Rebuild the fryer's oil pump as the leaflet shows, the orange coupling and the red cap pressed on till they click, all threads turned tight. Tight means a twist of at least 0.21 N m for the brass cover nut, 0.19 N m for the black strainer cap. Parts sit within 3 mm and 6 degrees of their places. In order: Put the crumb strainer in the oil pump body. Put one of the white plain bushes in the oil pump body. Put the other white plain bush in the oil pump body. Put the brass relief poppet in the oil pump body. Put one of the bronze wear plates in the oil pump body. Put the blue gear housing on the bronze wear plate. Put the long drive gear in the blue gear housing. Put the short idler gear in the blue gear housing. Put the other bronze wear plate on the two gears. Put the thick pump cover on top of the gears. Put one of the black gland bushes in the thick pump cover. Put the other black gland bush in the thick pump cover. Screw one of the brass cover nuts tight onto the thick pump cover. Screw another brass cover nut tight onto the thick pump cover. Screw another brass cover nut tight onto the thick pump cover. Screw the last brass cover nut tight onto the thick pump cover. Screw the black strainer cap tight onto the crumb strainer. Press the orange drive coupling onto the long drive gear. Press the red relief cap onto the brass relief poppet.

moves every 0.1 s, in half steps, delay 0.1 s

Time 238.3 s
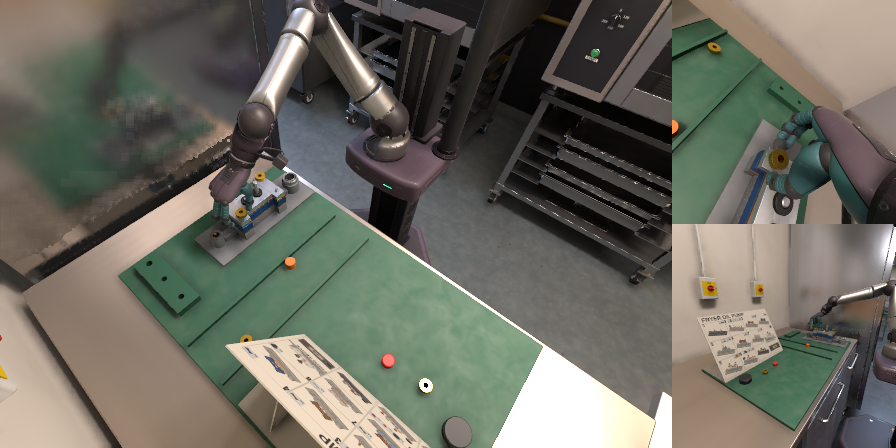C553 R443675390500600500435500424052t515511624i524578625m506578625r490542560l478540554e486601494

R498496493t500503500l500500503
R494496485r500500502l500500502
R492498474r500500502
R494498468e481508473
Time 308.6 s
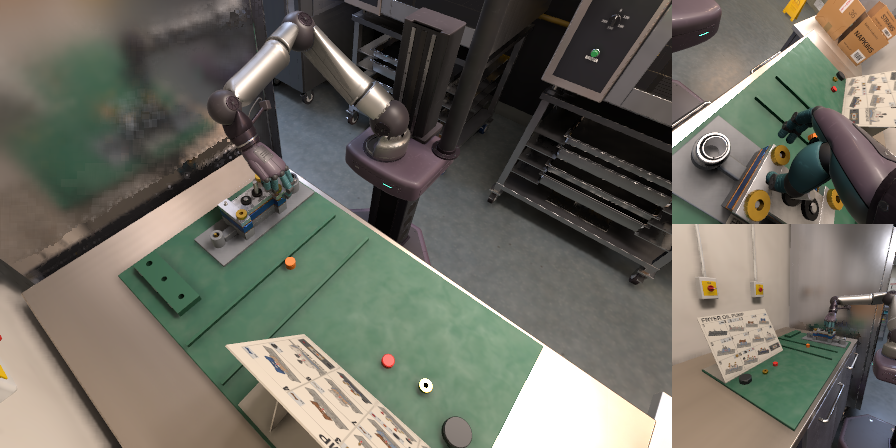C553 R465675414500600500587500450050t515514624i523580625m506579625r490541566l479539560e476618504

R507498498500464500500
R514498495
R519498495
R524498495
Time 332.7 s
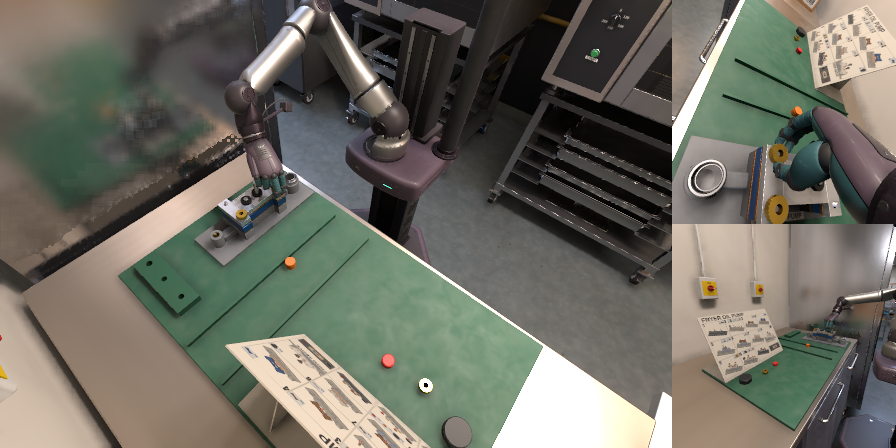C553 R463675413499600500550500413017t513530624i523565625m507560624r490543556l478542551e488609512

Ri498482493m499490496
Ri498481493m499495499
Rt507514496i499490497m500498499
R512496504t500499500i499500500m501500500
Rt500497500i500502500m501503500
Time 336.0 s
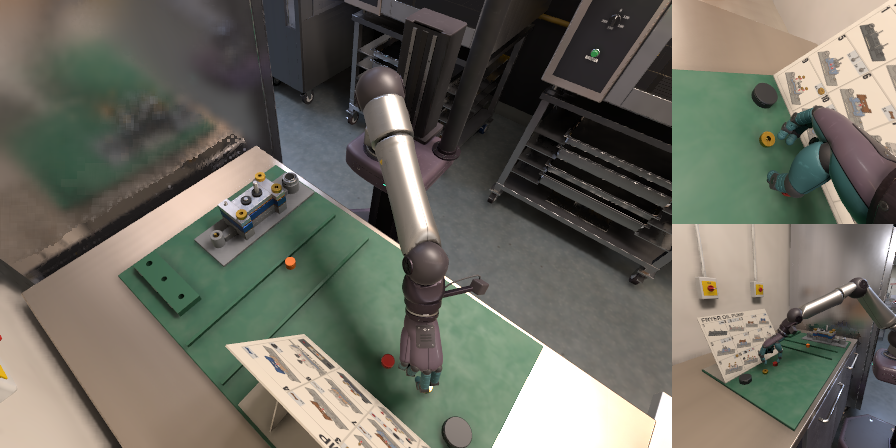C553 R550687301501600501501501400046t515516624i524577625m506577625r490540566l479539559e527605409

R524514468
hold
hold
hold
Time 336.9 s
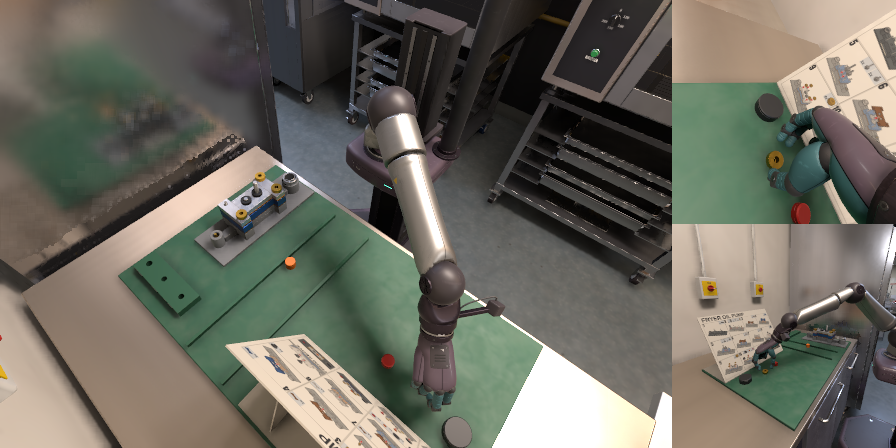C553 R552692296500600500499500400037t515520624i524572625m506572625r490540566l479539559e530609405

R490538503t500503500i500496500m500495500
Rt500503500i500496500m500495500
Rt500503500i500496500m500495500
R500502503t500503500i500496500m500495500
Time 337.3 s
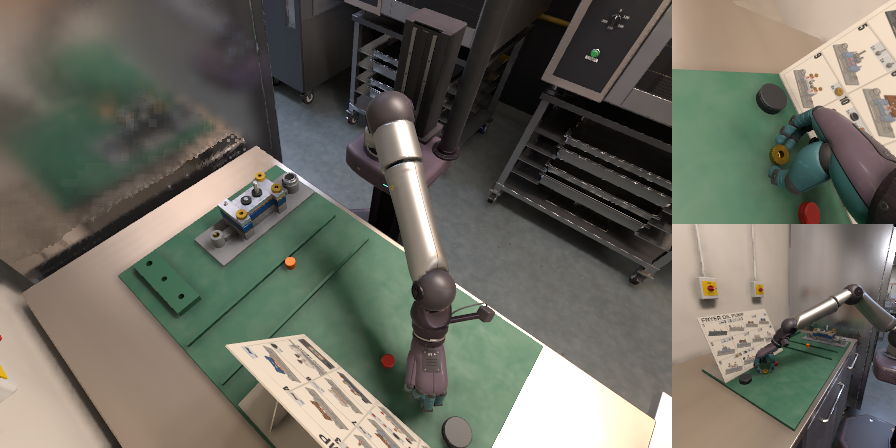C553 R551697296501600500498500400029t515523624i524567625m506566625r490540566l479539559e530610404

Rt500503500i500495500m500495500
Rt500504500i500495500m500498500
Ri500495500m500501500
Rt500502500i500499500m500498500
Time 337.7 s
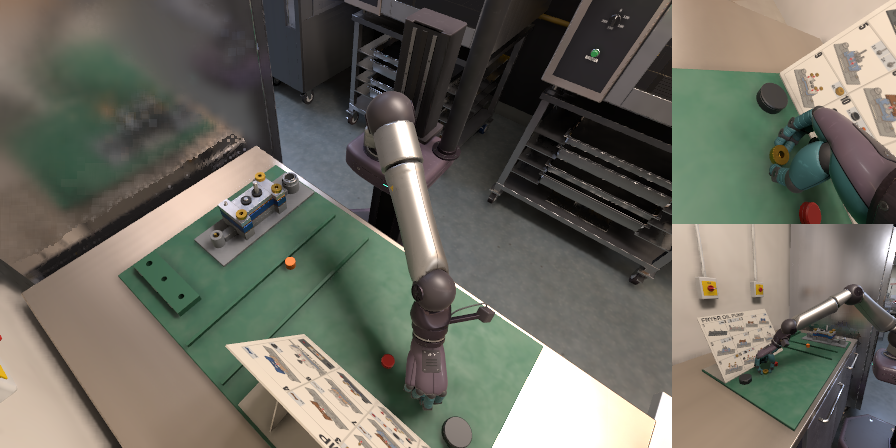C553 R551697296501600500498500400023t515525624i524563626m506563625r490540566l479539559e530610404

R500494503t501506499i499497499m500496499r500500498l500500499
R496480505t501507498r500500497l501500497
R489462511
R466442532t501509498i500495498m500495498r500500497l501500497
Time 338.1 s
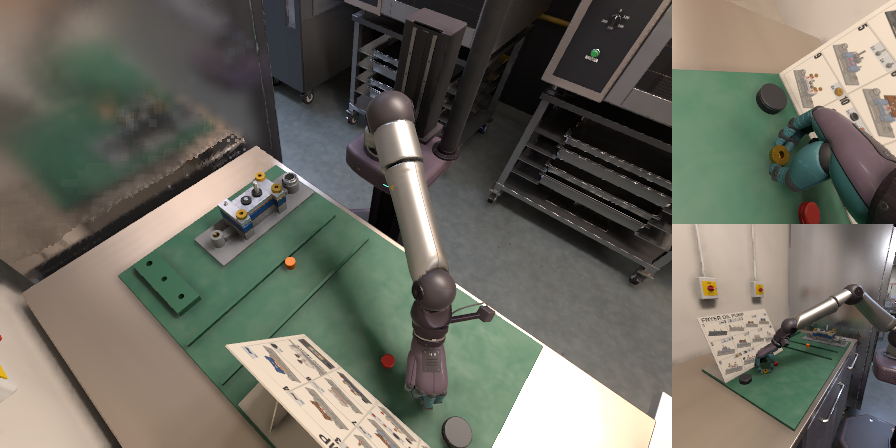C553 R550695296501600500498500400022t515526624i523563626m506562626r490540563l479539557e529609405

R442432556r500500497l500500497
R416432580
R400436595i499495499r500500497l500500498
R390446605t501510498l500501498
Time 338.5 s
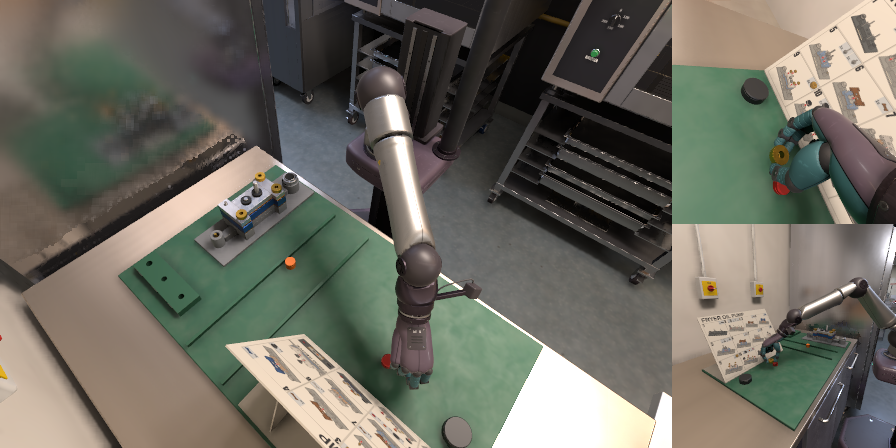C553 R538684307500600499498499400021t515526624i524563625m507561625r490540560l479539554e522600416

R386452609t501511498m500495498r500501497e435448604
R383458610t501512497i499494498l500501498
R382462611m499494498
R382466611r500501499l500501499
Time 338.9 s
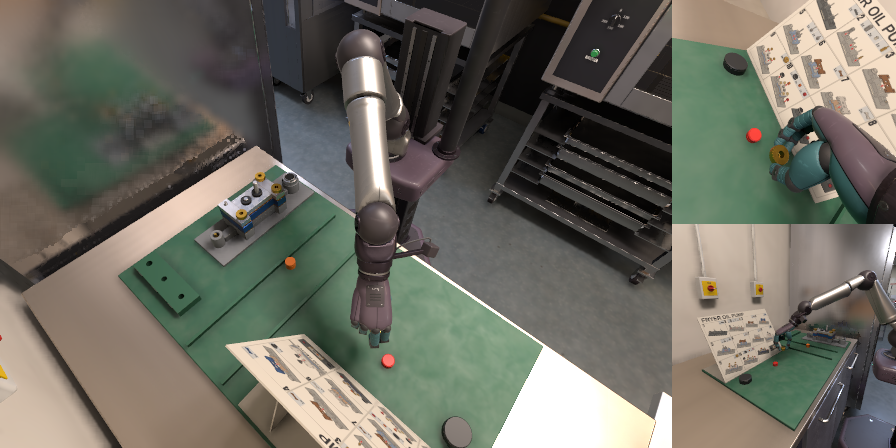C553 R520677324500600499498499400021t515526624i524562625m507562625r490541557l479540552e512591433

R382468611
R381470613
R381472613t501511498r499501499l500501499
R381476613
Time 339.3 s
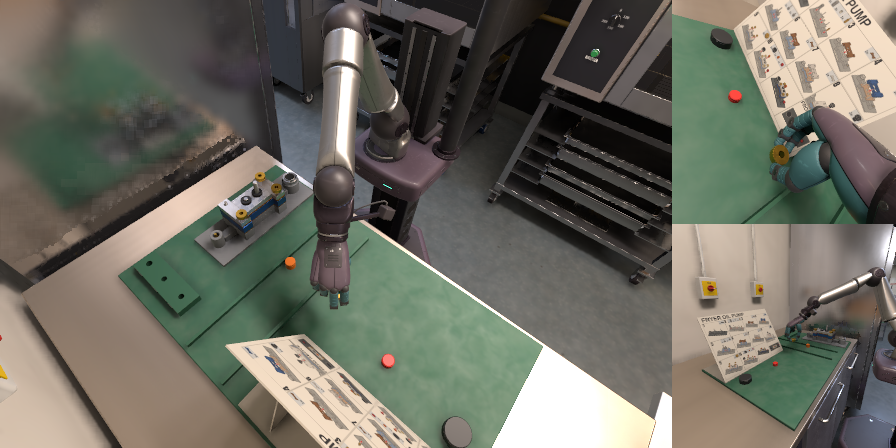C553 R500673341500600499498499400020t515526624i524563625m506561625r490541557l478541551e506587451

R381478613e462500599
R379480612
R379480612
R379482612
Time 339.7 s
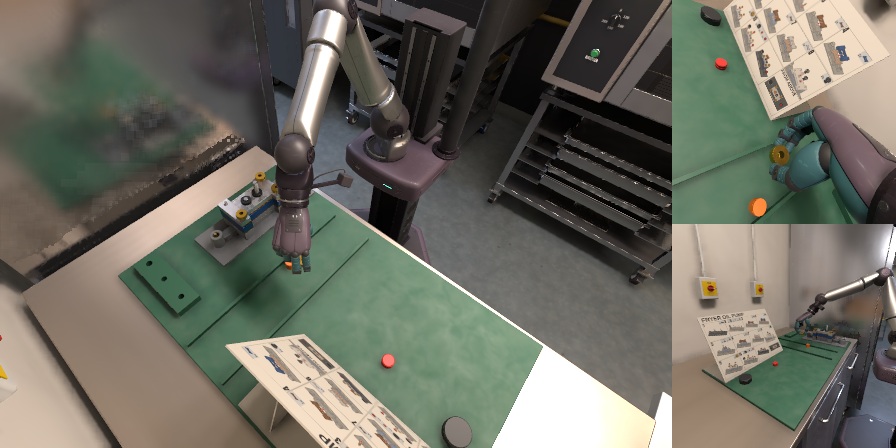C553 R481669359500600499498499400021t515526624i524562625m506561625r490542556l478542551e500587467

R381484613
R381486613
R381488613
R380490614
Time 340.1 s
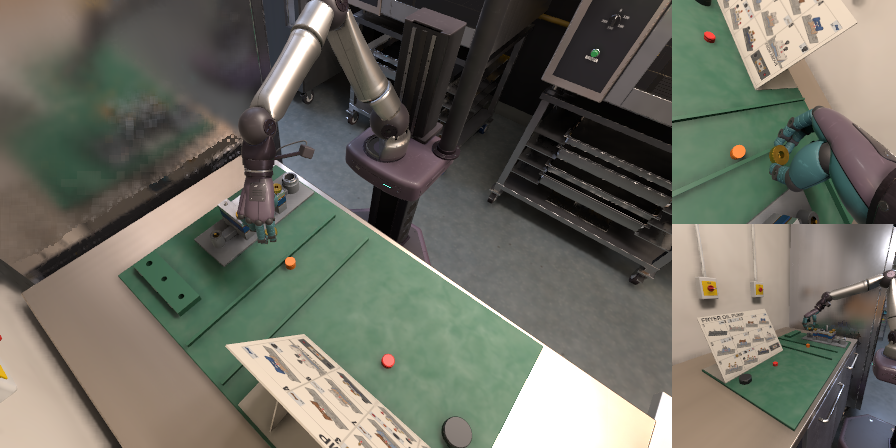C553 R461667376500600499498499400021t515526624i524562625m506561625r490542556l478542551e496590480

R381492613
R383498610e465540562
R391504603
R412514586
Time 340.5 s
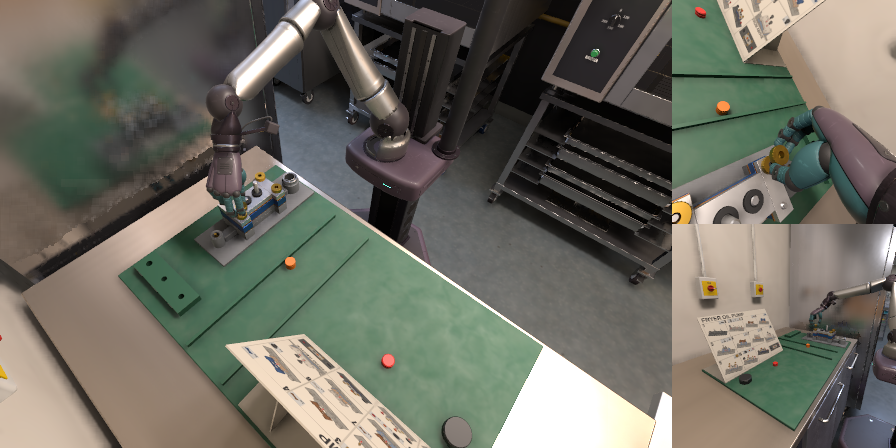C553 R442667394501600499498499400021t515526624i524562625m506561625r490542556l478542551e491596490

R433520565
R462516539
hold
hold
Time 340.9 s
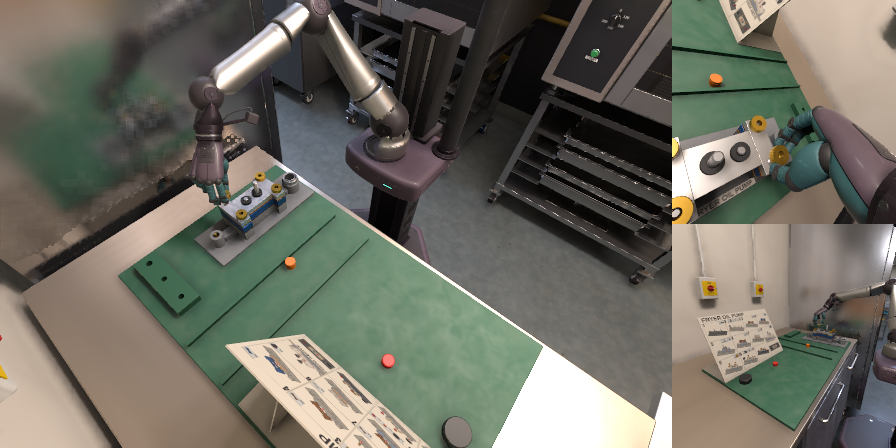C553 R433669402501600499498499400021t515526624i524562625m506561625r490542556l478542551e487600494

hold
hold
R501504498502500501500
R501508496
R501512496500498503500
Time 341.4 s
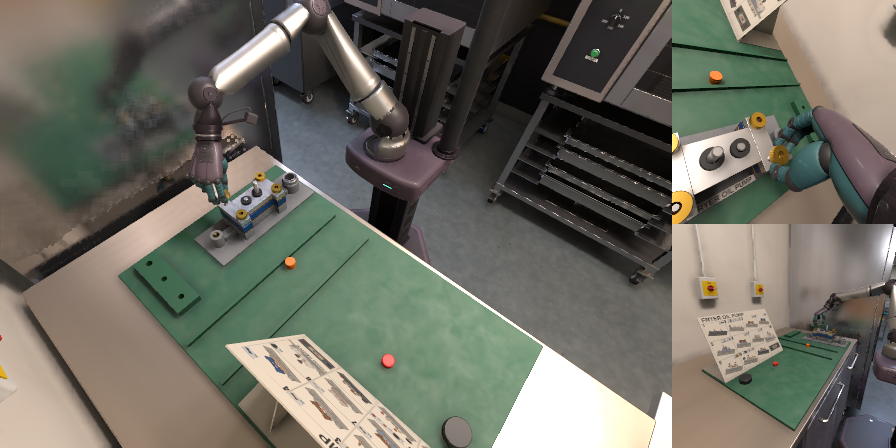C553 R433670402500600500498500400021t515526624i524562625m506561625r490542556l478542551e487600494

R502516497
R503518500
R502520501500500500500
R502516501
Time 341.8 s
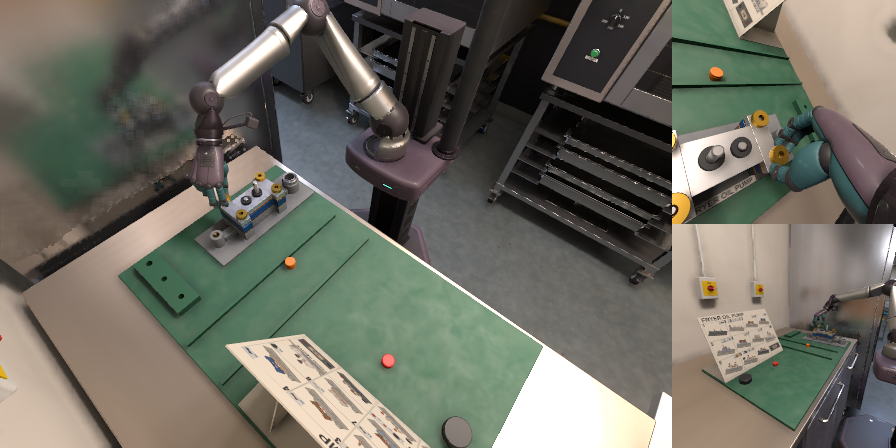C553 R433673401500600500499500400021t515526624i524562625m506561625r490542556l478542551e486601493

R502512501
R503506500
hold
Rm501496499r500501500
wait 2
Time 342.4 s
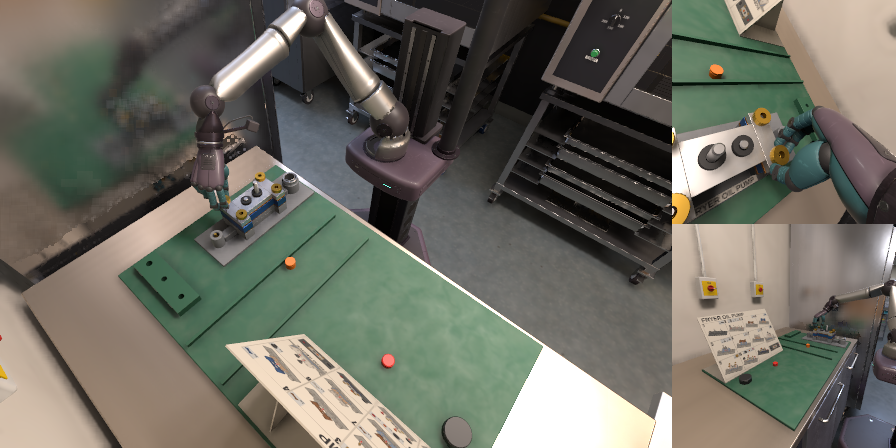C553 R432674401500600500499500400021t515526624i524562625m507561625r490543556l478542551e486601493

R503502500t500506498i499497499m500498499
R502502497t499500500i500499500m499500500r500499500
R504502495t500498500i500502500m499502500
R503500492t500497500i500505500m499504500
R503498492t500491500i500512500m500514500r500499502l500499501
R503496492t501487499i500515500m500517500r500498503l501498505
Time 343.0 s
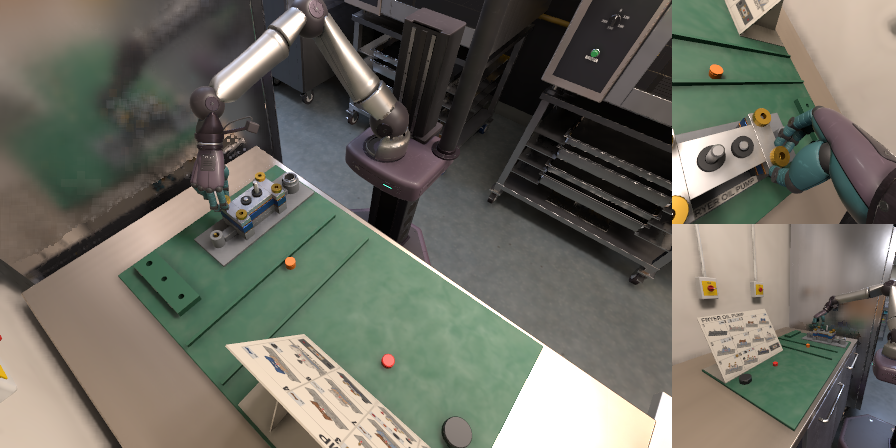C553 R432675400500600500499500400028t515521625i524565625m506564625r490542556l478542551e485601493

R503496492t501488499r500499506l500499504
R502496494t500497500l501498504
R502496494t500502500r500500503l501499504
R503496492t500504501r500500502l501499504
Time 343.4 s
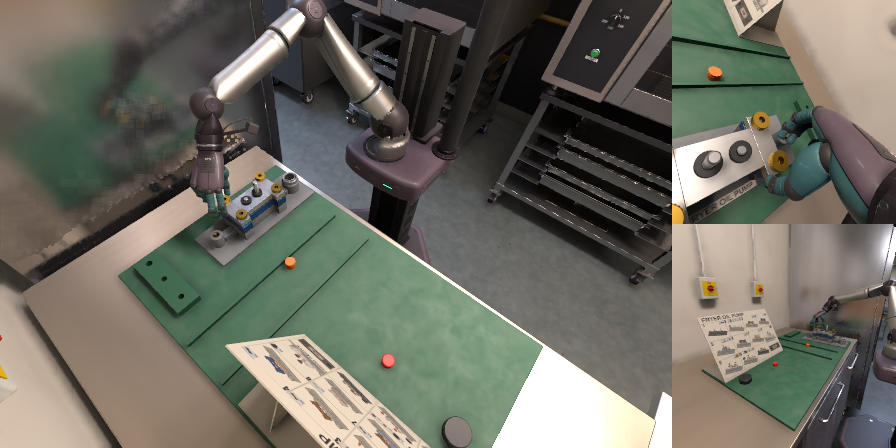C553 R433674399500600500499500400054t515511624i524579625m506580625r490540562l478539556e485601492

R508498483r500500502
R512498474m501500500r500500502
R517498471t500502500r500500502l500500501
R520498470t501506500r500500502
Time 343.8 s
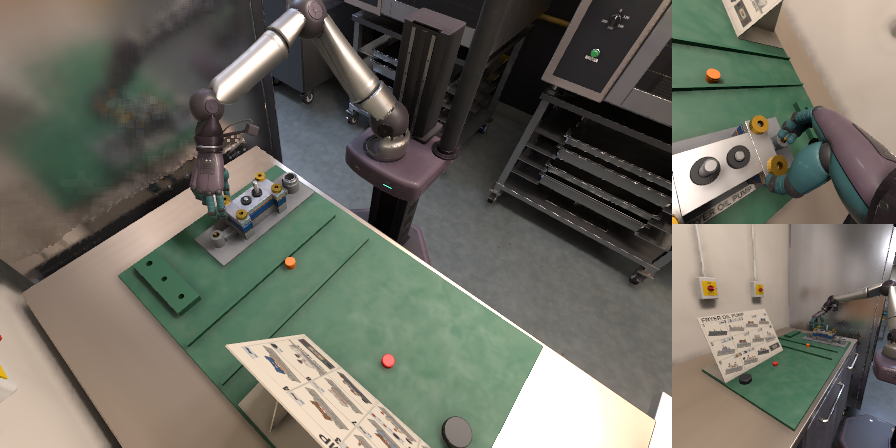C553 R433674397500600500499500400057t514508625i524579625m506580625r490540564l479539559e485601490

R519498469t502510500
R510498467t502515500
R493498472t500518499
R478498486t497519499
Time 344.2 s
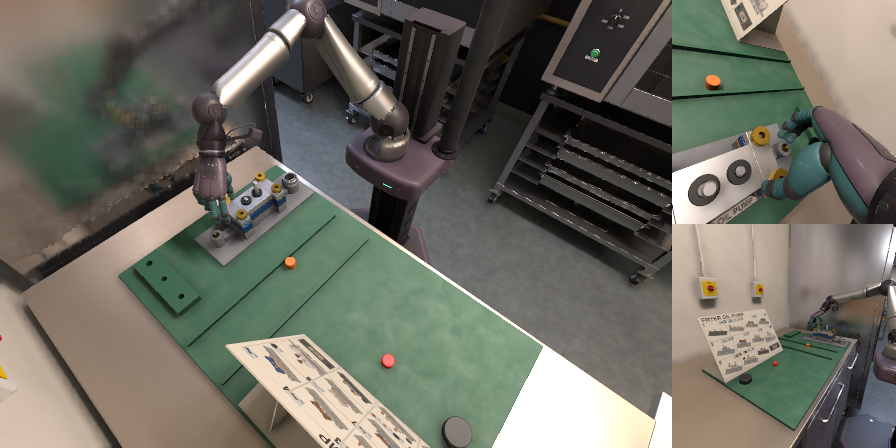C553 R436674392500600501499501400058t520506625i524579625m507580625r490540566l479539559e484601487

R473500499t494513498
R473500512t491507499
R475500519t491500500
R477500523t492494501
